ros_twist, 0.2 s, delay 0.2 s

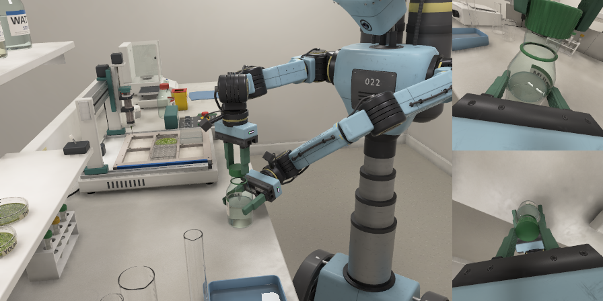R 595 -150 1019, 1 2 -100, -13 -99 -2, 45. L 605 -151 910, 95 -15 -26, -16 -99 0, 69. Camera 1369 498 1459, -70 -62 -36, -65 76 -5

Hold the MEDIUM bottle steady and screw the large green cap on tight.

right_twist: {linear: {x: -0.004, y: -0.002, z: -0.017}, angular: {x: 0.00, y: 0.00, z: 0.00}}
right_gripper: {position: 0.035}
left_twist: {linear: {x: 0.000, y: 0.000, z: 0.000}, angular: {x: 0.00, y: 0.00, z: 0.00}}
left_gripper: {position: 0.059}
